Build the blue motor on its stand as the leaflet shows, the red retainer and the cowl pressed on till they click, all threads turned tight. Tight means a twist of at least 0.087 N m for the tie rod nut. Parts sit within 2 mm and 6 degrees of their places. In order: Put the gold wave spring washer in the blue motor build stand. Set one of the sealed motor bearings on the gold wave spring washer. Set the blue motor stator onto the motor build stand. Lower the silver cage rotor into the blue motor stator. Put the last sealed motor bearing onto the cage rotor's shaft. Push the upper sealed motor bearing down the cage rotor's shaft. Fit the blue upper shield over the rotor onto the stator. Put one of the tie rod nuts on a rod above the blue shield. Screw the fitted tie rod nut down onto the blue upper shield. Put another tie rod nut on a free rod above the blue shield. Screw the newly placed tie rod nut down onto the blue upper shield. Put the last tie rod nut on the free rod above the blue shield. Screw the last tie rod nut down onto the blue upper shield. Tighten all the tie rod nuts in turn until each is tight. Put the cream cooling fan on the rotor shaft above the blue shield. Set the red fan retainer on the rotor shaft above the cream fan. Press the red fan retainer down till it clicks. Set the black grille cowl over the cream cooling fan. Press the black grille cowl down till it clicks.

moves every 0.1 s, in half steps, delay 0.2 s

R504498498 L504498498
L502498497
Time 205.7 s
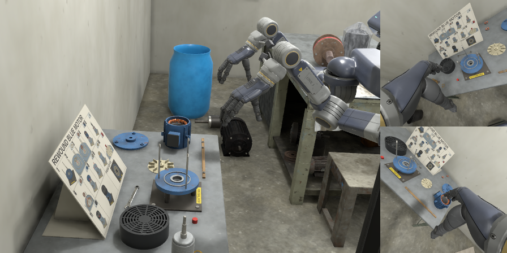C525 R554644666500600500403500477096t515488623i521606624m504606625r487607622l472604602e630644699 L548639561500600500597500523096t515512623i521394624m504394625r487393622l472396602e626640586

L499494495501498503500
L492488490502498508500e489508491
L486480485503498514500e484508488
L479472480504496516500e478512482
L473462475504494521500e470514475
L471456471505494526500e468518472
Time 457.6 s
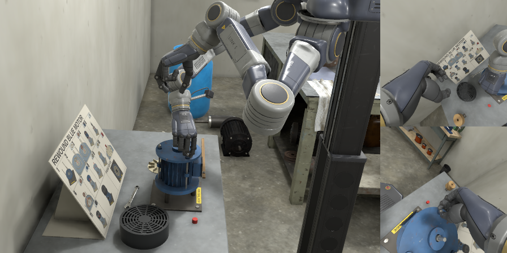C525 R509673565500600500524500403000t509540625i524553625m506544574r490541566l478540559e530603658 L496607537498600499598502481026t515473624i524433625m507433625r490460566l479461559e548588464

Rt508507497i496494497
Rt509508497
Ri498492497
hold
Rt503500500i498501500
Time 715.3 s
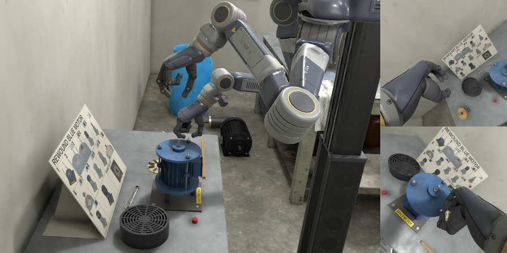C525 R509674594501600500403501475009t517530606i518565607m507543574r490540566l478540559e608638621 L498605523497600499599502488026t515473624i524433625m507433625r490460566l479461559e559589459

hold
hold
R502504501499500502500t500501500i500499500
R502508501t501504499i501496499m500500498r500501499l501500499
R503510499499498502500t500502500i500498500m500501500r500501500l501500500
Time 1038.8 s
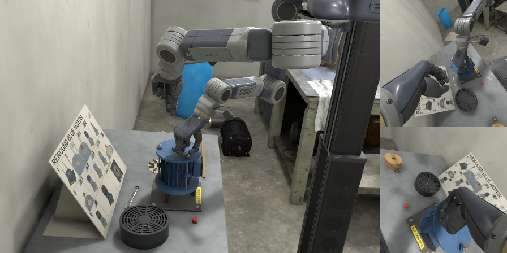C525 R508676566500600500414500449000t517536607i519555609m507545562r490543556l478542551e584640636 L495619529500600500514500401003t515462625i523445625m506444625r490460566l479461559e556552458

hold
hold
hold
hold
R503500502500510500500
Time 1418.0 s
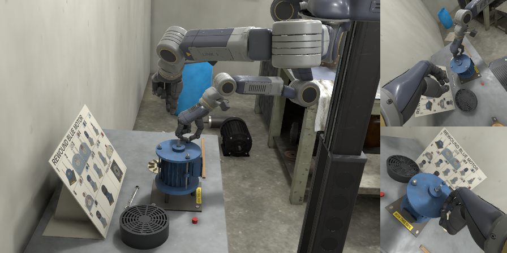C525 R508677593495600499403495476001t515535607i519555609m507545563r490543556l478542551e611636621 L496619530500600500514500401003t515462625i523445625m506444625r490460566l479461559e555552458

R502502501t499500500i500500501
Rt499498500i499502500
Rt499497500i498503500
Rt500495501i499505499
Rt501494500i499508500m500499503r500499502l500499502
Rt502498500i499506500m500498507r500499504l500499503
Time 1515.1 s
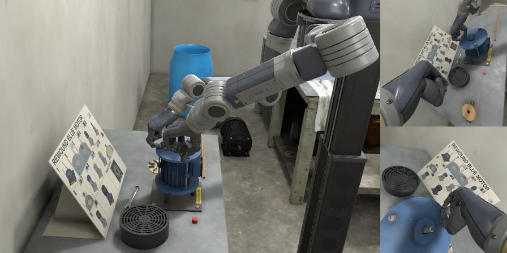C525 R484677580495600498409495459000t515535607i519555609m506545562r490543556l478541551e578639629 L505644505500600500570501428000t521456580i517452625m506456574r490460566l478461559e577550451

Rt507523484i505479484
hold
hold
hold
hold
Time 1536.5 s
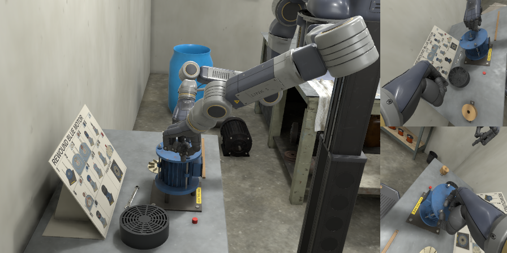C525 R509675592500600499493499400008t518530606i518563608m507543574r490541566l479539559e581640630 L505644505500600500570501428000t521456580i517452625m506456574r490460566l478461559e577550451

R503506502497498501500
R503504502
hold
hold
Rt500504500i501495500
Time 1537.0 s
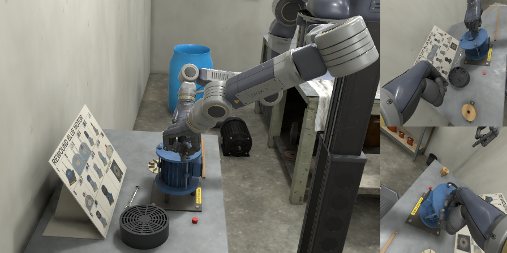C525 R509677592500600496494496400008t518530606i518563608m507543574r490541566l479539559e581640630 L505644505500600500570501428000t521456580i517452625m506456574r490460566l478461559e577550451

Rt500505500
R501500503i501494500
Rt500503500i500494500
Ri500495500
Rt500497500i501494500
Rt500499499i500498498
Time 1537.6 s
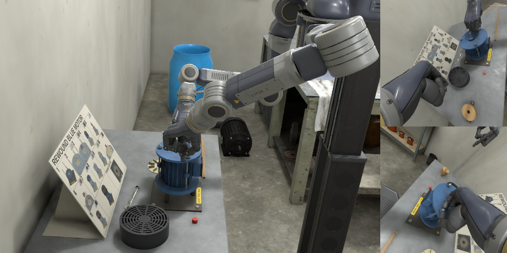C525 R509677593500600496494496400001t518534607i519557608m507543574r490541566l479539559e581640630 L505644505500600500570501428000t521456580i517452625m506456574r490460566l478461559e577550451

Rt500502498i501496497m500500498r500500498l500500498
Rm500500497r500500497
Rt500504499i501496498m500500497l501500497
Rm500500497r500500497
Rm500500497r500500497l501501498
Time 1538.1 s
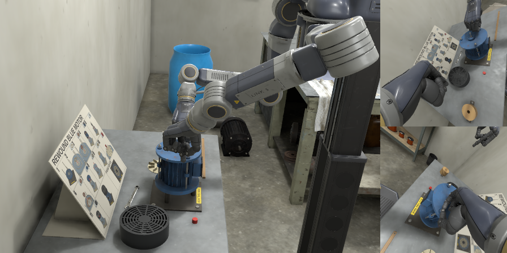C525 R508677592500600496494496400000t518534606i519555608m507543573r490540565l479539558e581640630 L505644504500600500570501428000t521456580i517452625m506456574r490460566l478461559e577550451

Rm500500497l500500498
Rm500500497r500500497l500500498
Rm500500497l500500498
Rm500500497r500501498l500501498
hold
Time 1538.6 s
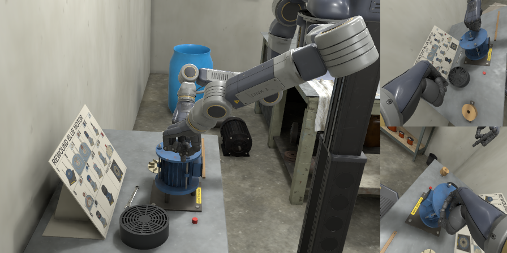C525 R508677592500600496494496400000t518535606i519555608m507543568r490540560l479539555e581640630 L505644505500600500570501428000t521456580i517452625m506456574r490460566l478461559e577550451

Rm500501498l500501499
Rr499501499l500501499
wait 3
Rt501508495i502490494m500500502r500500501l500500501
Rt502512493i503486491
R502502504t502513493
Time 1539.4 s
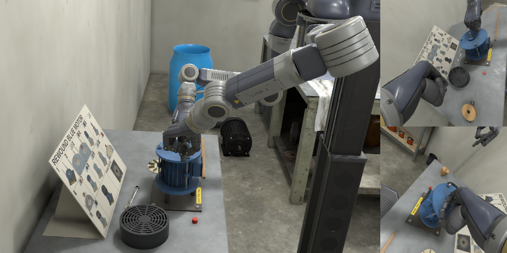C525 R508677592500600496494496400000t518535606i519555608m507544564r490542558l478541552e581640630 L505644505500600500570501428000t521456580i517452625m506456574r490460566l478461559e577550451

Rt502514493i501485491
R502502504t502515492i503484490
hold
Rt503516491i504483489
hold
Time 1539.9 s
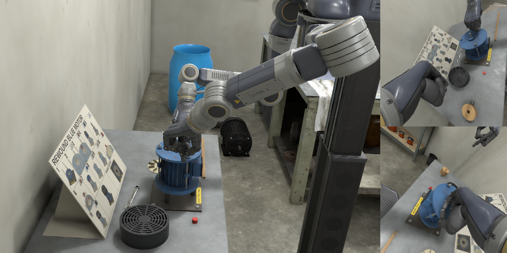C525 R509677592500600496494496400000t517535606i519555609m507544566r490542558l478541553e581640630 L505644505500600500570501428000t521456580i517452625m506456574r490460566l478461559e577550451

R502502504499506502500t503517490i504482488m500500499r500501499
R502504504499542502500
R501504505500578500500t503519489i504481487l501500499
R501504505500594500500
R501504505500598500500t503520488i504480486m500500499
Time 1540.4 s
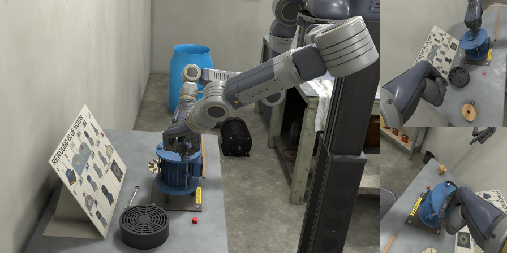C525 R509677592499600496489495401000t517535606i519555609m507544565r490542558l478541553e585640630 L505644505500600500570501428000t521456580i517452625m506456574r490460566l478461559e577550451

R501504505500596500500
R503504507500590500500t505521486i505480484r500500499e557490499
R501504505499560502500
R501504505499524502500t507522485i505478483m500500499l500500499
hold
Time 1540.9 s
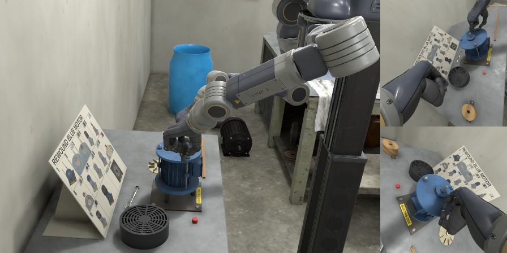C525 R508677593496600498413496451000t515535607i519555609m507544564r490542557l479541552e605638631 L505644505500600500570501428000t521456580i517452625m506456574r490460566l478461559e577550451

hold
hold
hold
R500502507t507519488i504481486r500501499
Rt503508496i501492495
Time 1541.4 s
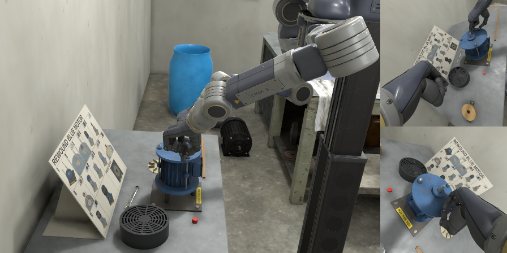C525 R509677593495600498409495460000t514535607i519555609m507544563r490542557l478541551e607638630 L505644505500600500570501428000t521456580i517452625m506456574r490460566l478461559e577550451

Rt500499500i500501500r500499500
Rt500498500i500502500r500499501
R500500504t500496500i500504500
Rt500495500i500505500
R503498499t501495500i499508499m500499504r500499504l501498502
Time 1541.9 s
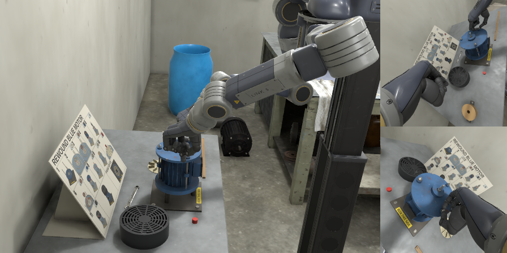C525 R508677593495600499409495460000t514534607i519555609m507544563r490542556l478541551e607638630 L505644504500600500570501428000t521456580i517452625m506456574r490460566l478461559e577550451

Rt502499500i499505499m500500506l501498505
R503496499t503500500m499501507l500499504
R500480500m499500506r500498503l500500503
R491464499498498499500m500499505r500498503l500500502
R466464491499490497500r500499503
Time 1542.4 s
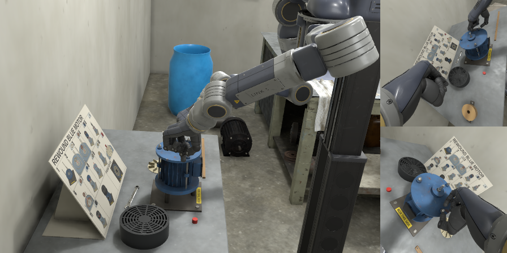C525 R508677593496600499408495460009t516530607i518564608m507544569r490541561l479539555e607638630 L505644505500600500570501428000t521456580i517452625m506456574r490460566l478461559e577550451

R440472480502482497500m500500502l500500502
R425484469502482497500r500500502
R423494461499486497500r500501502l500500502
R438506460501490498500
R454514463501492498500
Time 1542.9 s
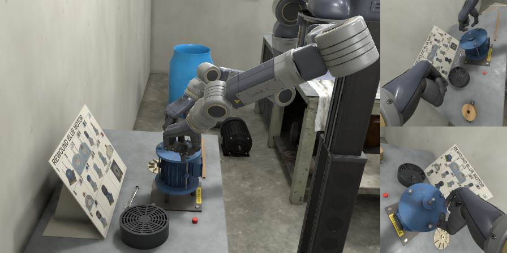C525 R496669589498600499413498451009t517530607i518564608m506543574r490539564l478539558e588640631 L505644505500600500570501428000t521456580i517452625m506456574r490460566l478461559e577550451

R474516473
R490516485
R498514496500500500500
R500508500
hold
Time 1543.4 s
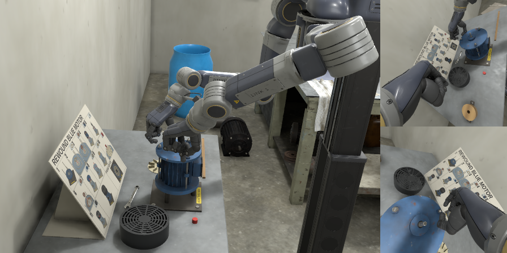C525 R485672580500600500416500446009t517530607i518564608m506543574r490540566l478539559e573639631 L505644505500600500570501428000t521456580i517452625m506456574r490460566l478461559e577550451

hold
R502500504
hold
hold
R503502502499500502500
R503506502498500503500
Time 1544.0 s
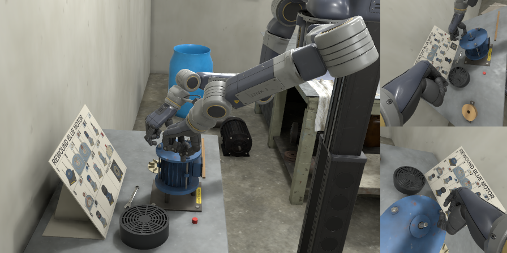C525 R485674580500600500416500446009t517530607i518564608m506543574r490540566l478539559e573638631 L505644505500600500570501428000t521456580i517452625m506456574r490460566l478461559e577550451

R501508503497500505500
R501508503
R502508504498502503500
R503508502498502503500
hold
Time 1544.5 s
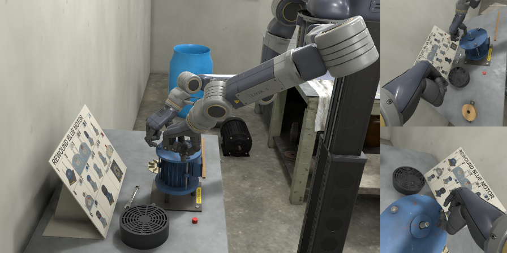C525 R484676580498600498416497446009t517530607i518564608m506543574r490540566l478539559e575639631 L505644505500600500570501428000t521456580i517452625m506456574r490460566l478461559e577550451

hold
R501500503
hold
hold
hold
R503498502t501505500i501495500
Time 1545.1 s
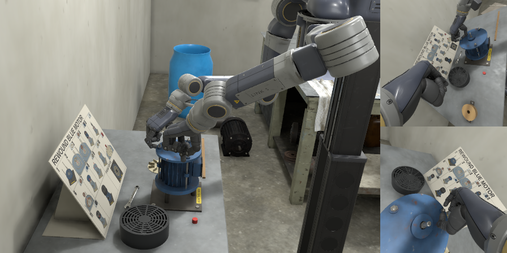C525 R484677580496600497416496446009t517530607i518564608m506543574r490540566l478539559e576639631 L505644505500600500570501428000t521456580i517452625m506456574r490460566l478461559e577550451

hold
Ri501494500
Rt500502500i500494500
Ri500494500
Rt500501500i501494500
Rt500498499i500498498
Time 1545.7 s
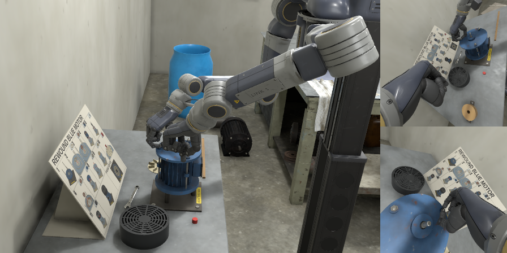C525 R484677580496600497416495446001t518535607i519558608m506543574r490540566l478539559e576639631 L505644505500600500570501428000t521456580i517452625m506456574r490460566l478461559e577550451

Rt500501498i501497497m500500499r500500499l501500499
Rt500502498i500497497m500500497r500500497l501500497
Rt500504498i501495497
Rt500505498i501494497m500500497r500500497
Ri501493497m500500497r500500497l501500498
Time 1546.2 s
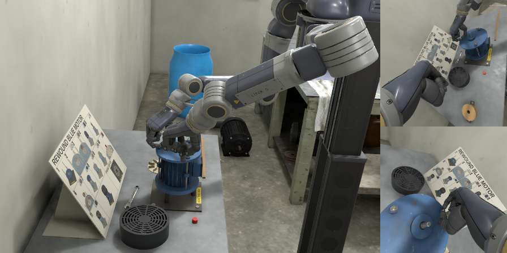C525 R484677580496600497416496446000t518535606i519556608m506544572r490540564l479539558e576639631 L505644505500600500570501428000t521456580i517452625m506456574r490460566l478461559e577550451

Rm500500497l501501498
Rm500500497r500500497l500501498
Rm500500497r500500497l500500498
Rm500500497l500500498
Rm500500497r500501497l500501498
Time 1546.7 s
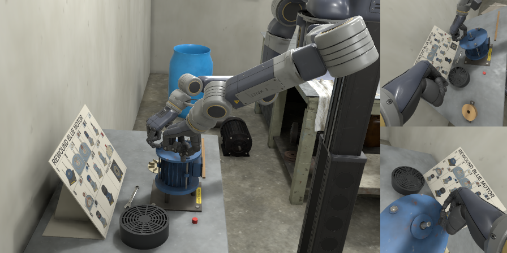C525 R484677579496600497416495446000t517535606i519555609m506544568r490540561l479540555e576639631 L505644505500600500570501428000t521456580i517452625m506456574r490460566l478461559e577550451

hold
Rm500501498l500501499
hold
Rm500501498r499501499l500501499
hold
hold
Rr500502499
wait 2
R502500504499518502500t501507497i502491495
R502500504500544500500
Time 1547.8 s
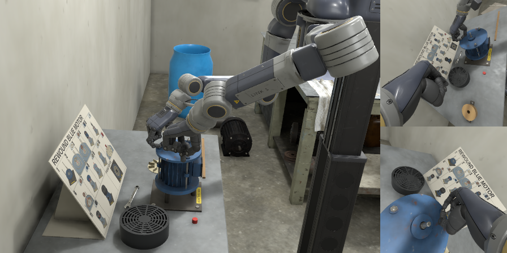C525 R484677579496600497416495446000t517535606i519555609m506545562r490542556l478542551e576639631 L505644505500600500570501428000t521456580i517452625m506456574r490460566l478461559e577550451

R502500504500558500500
R503500502500562500500
R503500502500562500500
R503500502500562500500
R503500502500562500500
